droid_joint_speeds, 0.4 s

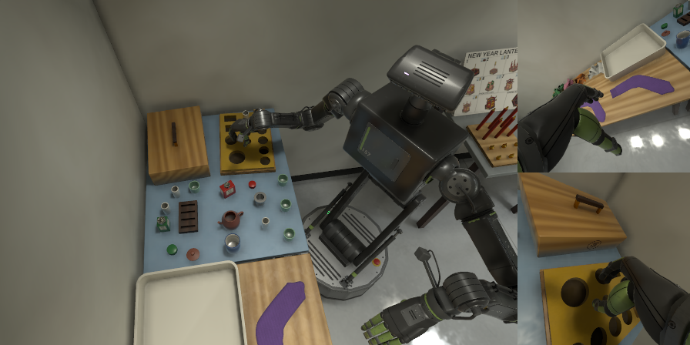R joints -11 28 27 126 -1 -106 57, 300 -500 115, 1 -1 -100, 23 -97 1, 40, tips 15 19 125, 23 75 126, 6 74 125, -10 41 65, -21 39 59. L joints 47 69 -16 117 78 -91 17, 435 337 344, -1 1 -100, -96 29 1, 96, tips 15 12 123, 21 -106 124, 4 -106 125, -13 -107 122, -28 -104 102. Torso joints 461. Base. Camera 773 257 1236, -33 -43 -84, -80 60 0

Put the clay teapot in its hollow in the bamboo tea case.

[0.60, -0.10, -0.86, -0.16, -0.31, -0.19, 0.11, 0.58, 0.000, 0.000, 0.000, 0.000, 0.000, 0.000, 0.000, 0.000, 0.000, 0.000, 0.000, 0.000, 0.000, 0.000, 0.000, 0.01, 0.00, 0.00, 0.00, 0.00, -0.01, 0.00, 0.00, 0.000, 0.000, 0.000, 0.000, 0.000, 0.000, 0.000, 0.000, 0.000, 0.000, 0.000, 0.000, 0.000, 0.000, 0.000, -0.002, 0.000, 0.000, 0.000]
